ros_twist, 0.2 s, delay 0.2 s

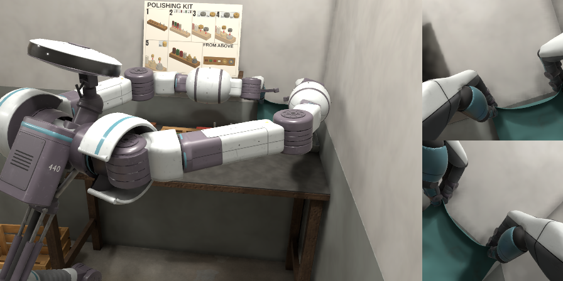R 1097 -347 991, 58 8 -81, 71 44 55, 0, tips 20 49 154, 32 62 155, 6 61 155. L 1021 -175 991, 59 5 -80, -70 -47 -54, 0, tips 19 -48 154, 26 -64 155, 6 -62 153. Base. Camera -582 -866 1582, 78 46 -43, 52 -85 3

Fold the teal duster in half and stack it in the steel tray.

right_twist: {linear: {x: 0.008, y: 0.005, z: -0.024}, angular: {x: 0.00, y: 0.00, z: 0.00}}
right_gripper: {position: 0.000}
right_thumb: {thumb_x: 0.000, thumb_y: 0.000, thumb_z: 0.000}
right_index: {index_x: 0.000, index_y: 0.000, index_z: 0.000}
right_middle: {middle_x: 0.000, middle_y: 0.000, middle_z: 0.000}
left_twist: {linear: {x: 0.008, y: 0.006, z: -0.022}, angular: {x: 0.00, y: 0.00, z: 0.00}}
left_gripper: {position: 0.000}
left_thumb: {thumb_x: 0.000, thumb_y: 0.000, thumb_z: 0.000}
left_index: {index_x: 0.000, index_y: 0.000, index_z: 0.000}
left_middle: {middle_x: 0.000, middle_y: 0.000, middle_z: 0.000}
cmd_vel: {linear: {x: 0.000, y: 0.000}, angular: {z: 0.00}}
